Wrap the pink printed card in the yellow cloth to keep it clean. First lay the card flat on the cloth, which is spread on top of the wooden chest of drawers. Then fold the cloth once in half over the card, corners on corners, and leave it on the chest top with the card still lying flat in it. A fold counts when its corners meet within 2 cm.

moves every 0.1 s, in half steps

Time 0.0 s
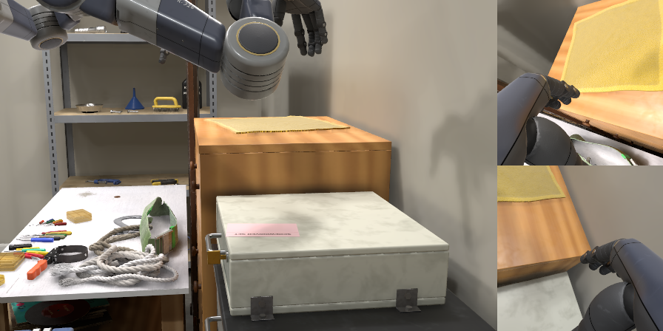C511 R525496523500600500562500579096t515488623i521606624m504606625r487607622l472604602e506501449 L461501595500600500438500421096t515512623i521394624m504394625r487393622l472396602e376481597

R496498499 L496498499
R496504499 L496504499
R497518500e500518503 L497518500e500520500
R497534500e500536503 L498534499e501536498
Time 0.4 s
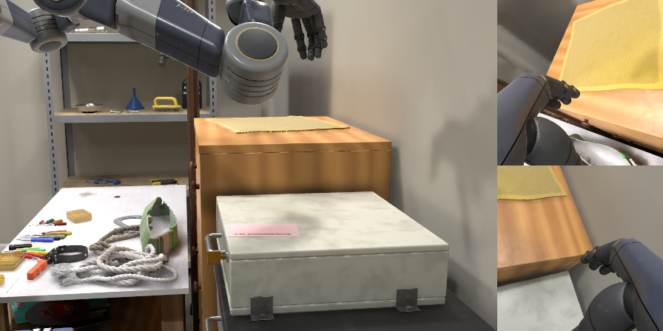C511 R525498523500600500562500579096t515488623i521606624m504606625r487607622l472604602e505503449 L461503595500600500438500421096t515512623i521394624m504394625r487393622l472396602e376483597

R497544500e499544502 L498546499e500546500
R498546499e497544500 L497546500e498544499
R497540497e500540500 L496540499e500540500
R496532499e503536503 L496532499e503538500
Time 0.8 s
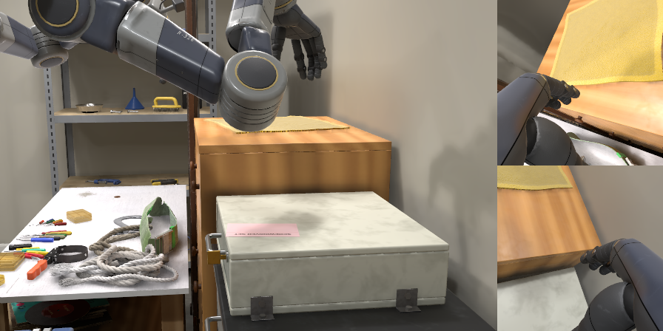C511 R525509523500600500562500579096t515488623i521606624m504606625r487607622l472604602e505512449 L461514595500600500438500421096t515512623i521394624m504394625r487393622l472396602e376493597

R496520499e506526505 L497522497e503530500
hold
hold
hold
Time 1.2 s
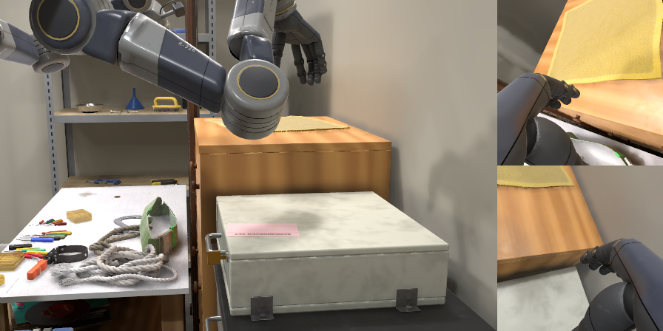C511 R525511524500600500562500579096t515488623i521606624m504606625r487607622l472604602e506516449 L461516595500600500438500421096t515512623i521394624m504394625r487393622l472396602e376496597

hold
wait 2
Li499500500m500513500r500505501
Li497500500m500539491r500528499l501515506
Li495500500m501556468r501560477l505546502
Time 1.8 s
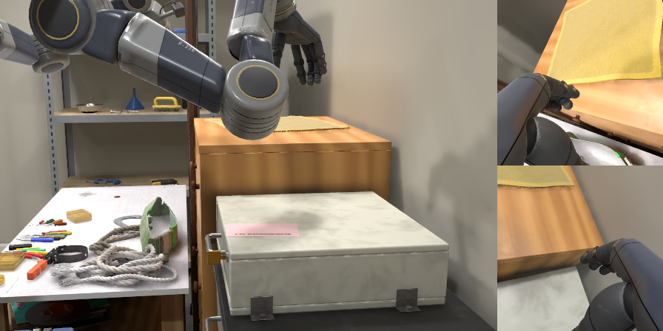C511 R525511523500600500562500579096t515488623i521606624m504606625r487607622l472604602e506516449 L461516595500600500438500421094t515512623i520394624m504411624r487403623l472399604e376496597

Li495500500m502545454r502558452l507563477
Lm502522461r505532448l506546454
Lr502507469l503517460
Ll501501482
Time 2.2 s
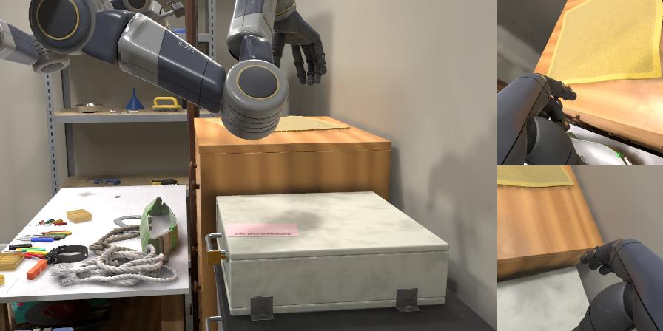C511 R525511523500600500562500579096t515488623i521606624m504606625r487607622l472604602e506516449 L461516595500600500438500421072t515512623i515395624m506456578r490460572l478463572e376496597

Lm500500498r500500498l500498495
Lr500500498l501499496
R498498499 Lt500497501i500508502
R505498488500504500500e501492486 L503502490501502498500t500489502i500517502
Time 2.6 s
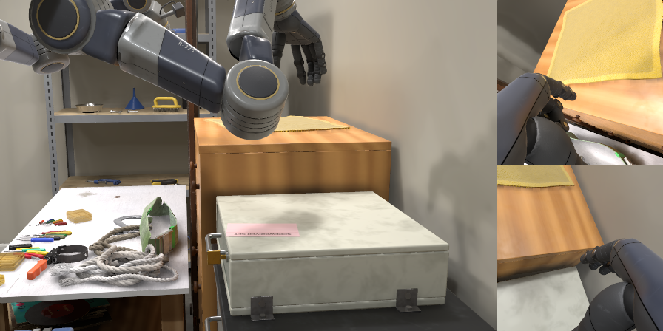C511 R525511523500600500562500579096t515488623i521606624m504606625r487607622l472604602e506516449 L461516595500600500438500421070t515512623i515397624m506456574r490460566l479461560e376496597

R512496473500508500500e499484466 L510506475503504497500t500489501i500516501
R522492451500514500500e496484455 L525510451505508494500t500488500i500511500
R533488431501518498500e490478437 L539514431506510492500t500490500i500510500
R542486421501522498500e485482433 L545520420508512491500t500489500i500512500
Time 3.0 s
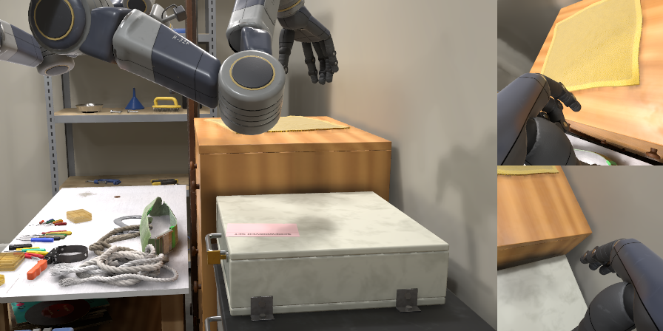C511 R531510514500600500569500572096t515488623i521606624m504606625r487607622l472604602e505512438 L467518586504600503434505425046t515497624i515415626m506456574r490460566l479461560e381498596

R546486416500524500500e483488448 L547522417508512491500t500488500i500511500
R546486416500526500500 L546520419506514489500t500490500i500512500
R543486416500526500500 L546520419507514488500t500490500i500506500
R542486418500524500500 L544522417507514488500t500491500i500506500e548508470
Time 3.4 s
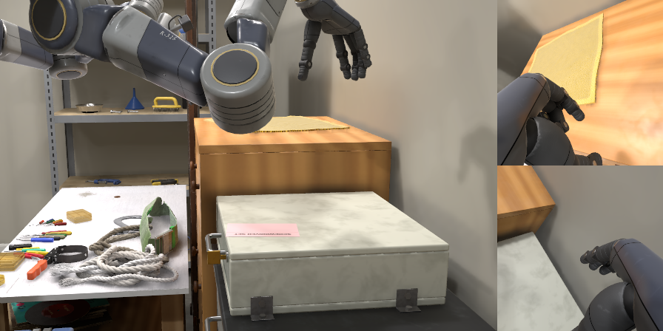C511 R541507495500600501582500558096t515488623i521606624m504606625r487607622l472604602e500510428 L479523568512599508428514432026t515484625i515429626m506457574r490460566l479461560e392500590

R543486416498524499500 L544520417506514489500t500490500e547506468
R542488418498524499500 L546520419506512489500t500494499i501511498m500500499l500500499e548510464
R539488424500522500500 L546522419506512489500t500499500i500502500m500499500l500501500e549510460
R528488443500516500500 L546522419506514487500t500494499i500505499m500500499e544510459
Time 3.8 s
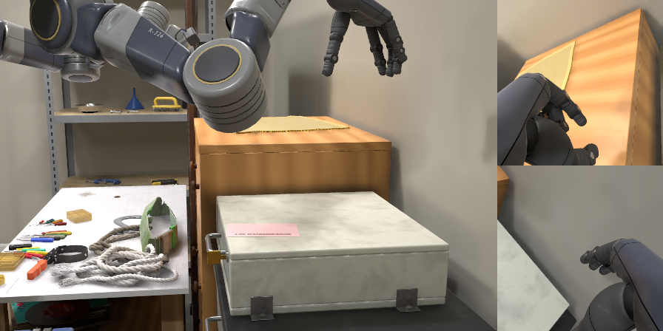C511 R551505477500600501591500542096t515488623i521606624m504606625r487607622l472604602e497509421 L490528550520597512423523441014t515475624i516437625m506456574r490460566l479461559e403502582

R516492464498512499500 L546520419506514487500t500499500i499496500m500500501e544508456
R507496482 L545520420505514488500t500499500e542510452
L545520420505514488500l500499500e541508451
L546520419505514488500e539508446
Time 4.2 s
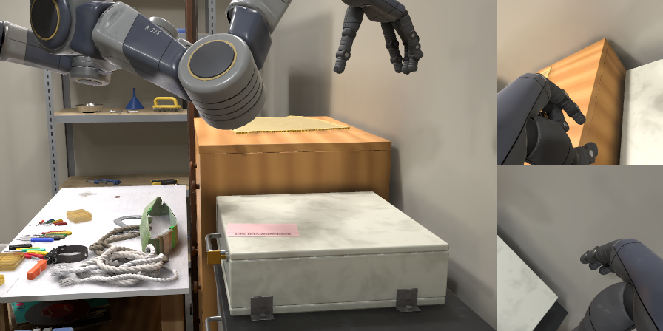C511 R554504472500600500593500537096t515488623i521606624m504606625r487607622l472604602e496508419 L500532534529595513420531449014t515473624i515434625m506456575r490460566l479462560e412504571

L546520419503514487500e536506447
L546520419503514487500
L545520420504514485500
L543522422503514487500
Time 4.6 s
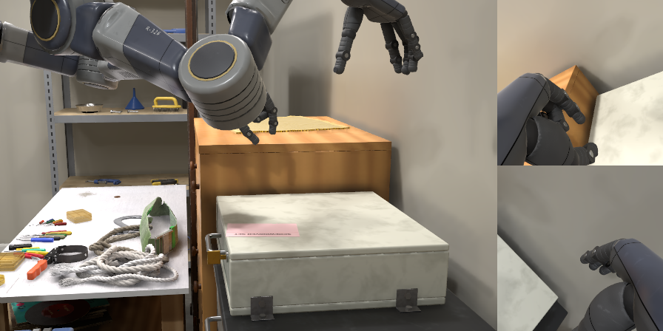C511 R554504472500600500593500537096t515488623i521606624m504606625r487607622l472604602e496508419 L511537516539591512418540459014t515474624i515433625m506456575r490460566l479461560e420505559

L540526426502512488500e524506439
L535528435503510490500
L532532446503510490500
L528536450500510490500
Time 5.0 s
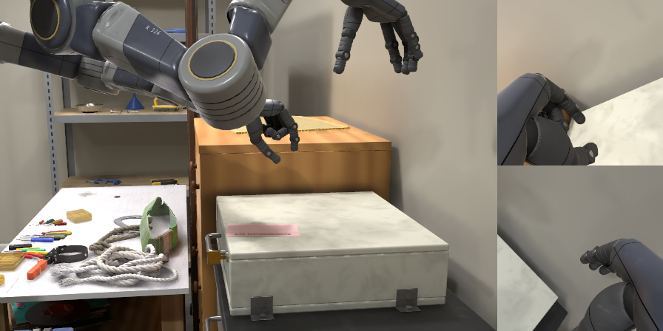C511 R554504472500600500593500538096t515488623i521606624m504606625r487607622l472604602e496508419 L521543500547588511418548468014t515474624i515433625m506456575r490460566l479461560e424508546

L525538453499508492500
L525538453501508493500
L525538453502508491500
L524534455502508491500
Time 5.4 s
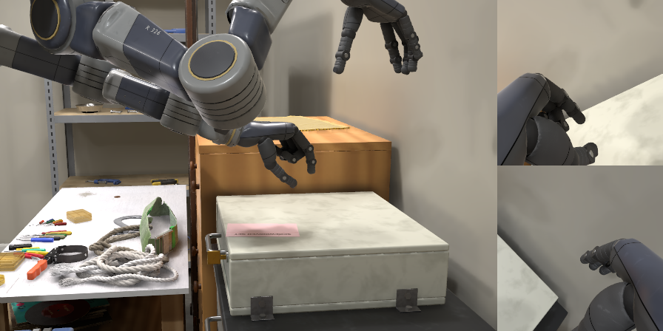C511 R554504472500600500593500538096t515488623i521606624m504606625r487607622l472604602e496508419 L529553488553584508419553474014t515474624i515433625m506456575r490460566l479461560e425511534

L521532458501508493500
L515526469499506494500
L508516481501504496500
L502504491
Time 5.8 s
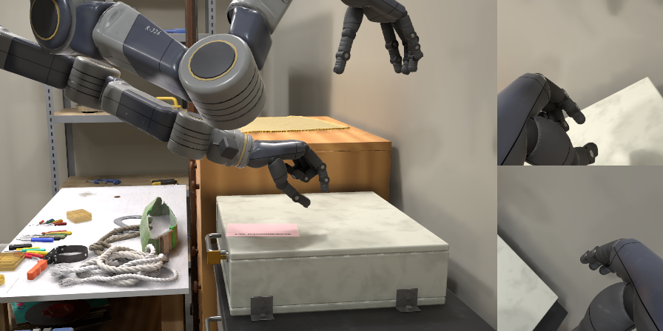C511 R554504472500600500593500537096t515488623i521606624m504606625r487607622l472604602e496508419 L533559481557582506420557478014t515474624i515433625m506456575r490460566l479461560e425513523

hold
hold
hold
L497498500
hold
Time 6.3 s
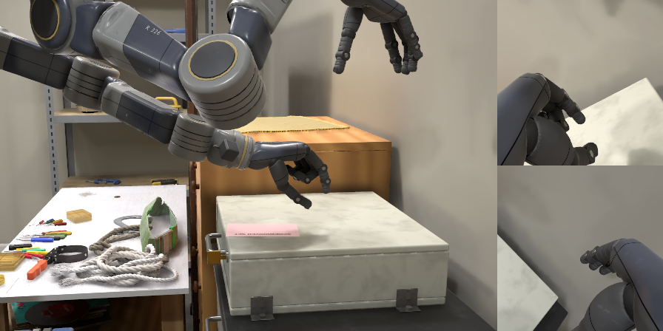C511 R554504472500600500593500538096t515488623i521606624m504606625r487607622l472604602e496508419 L534559480557582506421557479014t515474624i515433625m506456575r490460566l479461560e425513523

R496496499
R493496499
hold
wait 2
L494500501
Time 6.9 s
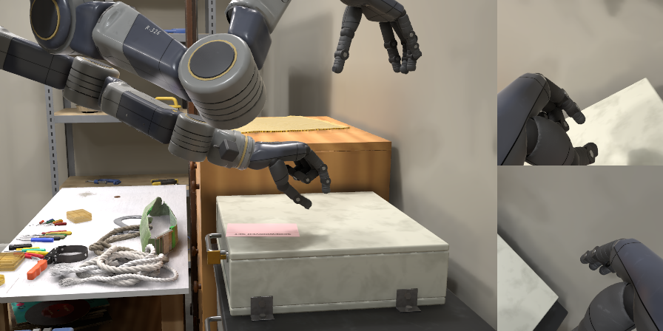C511 R554503472500600500593500538096t515488623i521606624m504606625r487607622l472604602e496508419 L534559480557582506421557479014t515474624i515433625m506456575r490460566l479461560e425513523

L493504502
L493508505
L493508505
L493508505
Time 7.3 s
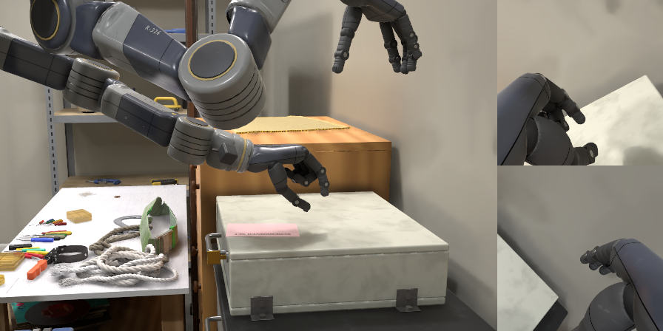C511 R554503472500600500593500538096t515488623i521606624m504606625r487607622l472604602e496508419 L533561481557582506421557479014t515474624i515433625m506456575r490460566l479461560e425514523

L492508504e502498501
L492508504
L493508505
L495510503
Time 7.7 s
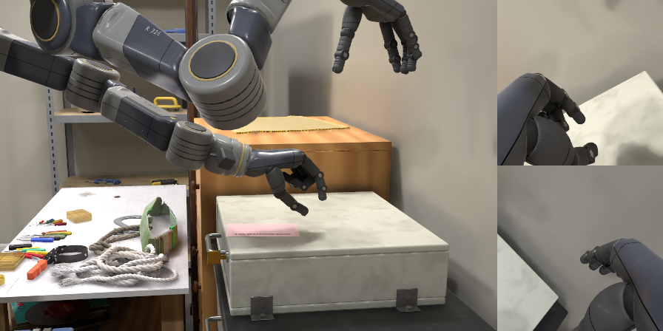C511 R554504472500600500593500538096t515488623i521606624m504606625r487607622l472604602e496508419 L532563482557582506421557479014t515474624i515433625m506456575r490460566l479461560e425514524

L496508502
L496508499
L496510499
L497510500
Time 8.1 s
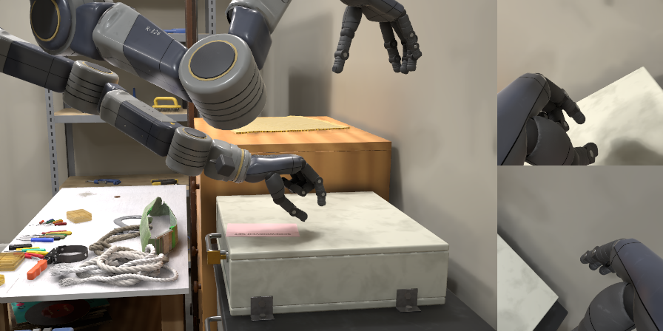C511 R554503472500600500593500538096t515488623i521606624m504606625r487607622l472604602e496508419 L532566482557582506421557479014t515474624i515433625m506456575r490460566l479461560e424515523

L497508500
L496508499
L496508499
L497510500
